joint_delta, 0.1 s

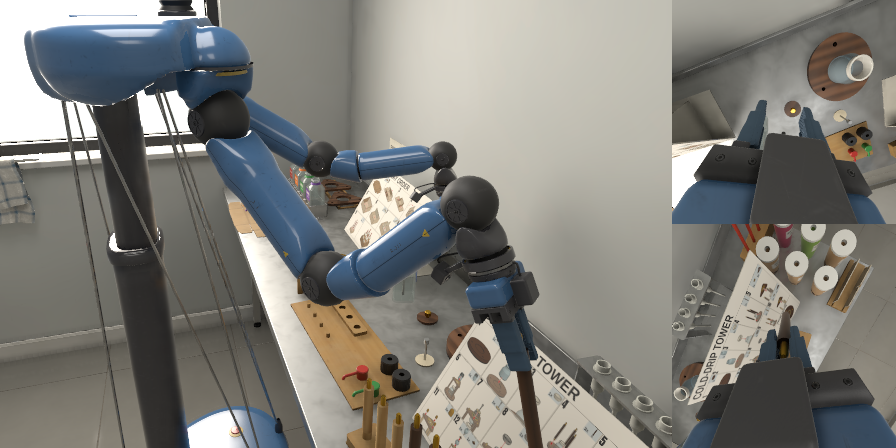R joints 57 42 94 0 -109 -3, 414 -737 382, 25 -38 -89, -81 -58 2, 19. L joints -27 54 47 2 -86 -3, 695 -101 250, 22 -14 -97, -50 -87 1, 48. Torso joints 738. Base. Camera -7 -1201 824, 28 87 -40, 95 -31 1

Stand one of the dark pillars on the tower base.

R463512542503492501482 B500500500
